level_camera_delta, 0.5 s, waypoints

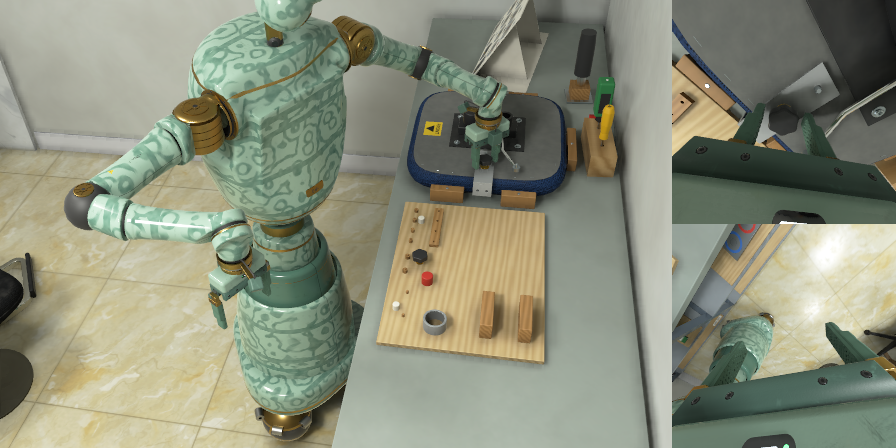R -260 1165 1084, 0 100 1, -69 0 -72, 110. L 328 1280 1689, 0 100 -1, 88 0 47, 52. Base. Camera 1367, -4 66 75, 100 6 0

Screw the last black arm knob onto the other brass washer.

R500500500 L499486500501501500500 B500500500
